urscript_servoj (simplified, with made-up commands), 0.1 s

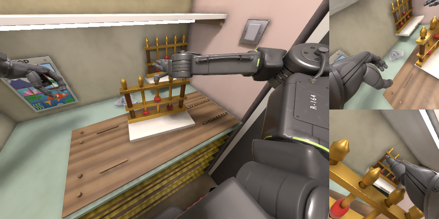R joints 133 60 -124 120 45 -63 83, 575 -262 251, 46 -8 -88, 87 -15 47, 25, tips 47 88 62, 22 121 82, 4 129 86, -15 122 82, -33 103 72. L joints 112 44 -90 85 105 -67 23, 582 139 285, -11 -24 -97, -90 43 0, 32, tips 13 -17 104, 19 -61 106, 5 -62 105, -8 -34 55, -18 -33 50. Torso joints 633. Base. Camera 127 -39 490, 66 -34 -67, -46 -89 0
right: servoj([2.3296, 1.0404, -2.1643, 2.0999, 0.7883, -1.1011, 1.4563])
right: rq_move(177)
right: set_thumb([0.047, 0.088, 0.062])
right: set_index([0.022, 0.121, 0.082])
right: set_middle([0.004, 0.129, 0.086])
right: set_ring([-0.015, 0.122, 0.082])
right: set_little([-0.033, 0.103, 0.072])
left: servoj([1.9511, 0.7633, -1.5660, 1.4786, 1.8376, -1.1640, 0.4003])
left: rq_move(154)
left: set_thumb([0.013, -0.017, 0.104])
left: set_index([0.019, -0.061, 0.106])
left: set_middle([0.005, -0.062, 0.105])
left: set_ring([-0.008, -0.034, 0.055])
left: set_little([-0.018, -0.033, 0.050])
set_torso([0.633])
set_base([0.000, 0.000, 0.0000])

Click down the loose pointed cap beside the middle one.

right: servoj([2.3159, 1.1315, -2.1845, 2.1146, 0.7433, -1.0625, 1.4110])
right: set_thumb([0.047, 0.087, 0.062])
right: set_index([0.022, 0.120, 0.081])
right: set_little([-0.034, 0.104, 0.070])
left: servoj([1.9493, 0.7632, -1.5664, 1.4770, 1.8377, -1.1633, 0.3986])
left: rq_move(155)
left: set_thumb([0.013, -0.018, 0.104])
left: set_little([-0.017, -0.033, 0.050])
set_base([0.000, 0.000, -0.0002])
